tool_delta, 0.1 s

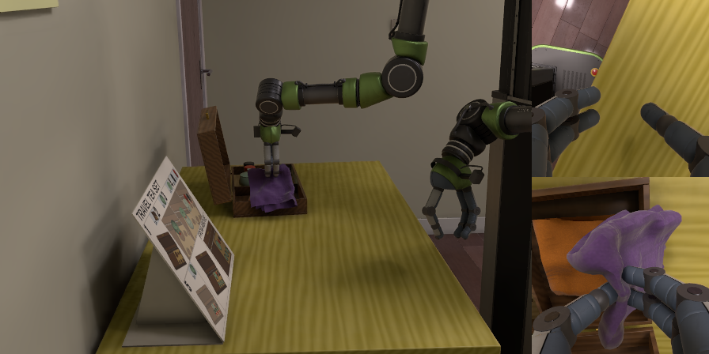R 0 501 1806, 0 100 -1, 5 -1 -100, 0, tips 0 -4 144, 12 10 145, -12 9 146. L 362 491 1274, -3 97 -24, -93 -12 -34, 36, tips 0 27 145, 12 -26 147, -12 -26 147. Base. Camera 619, -1 27 96, 100 3 0

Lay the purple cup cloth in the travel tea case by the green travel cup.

R501455524501500500500t500513493i500491496m500490496 L500500500500500500501t500501501i500500500m500500500 B500500500
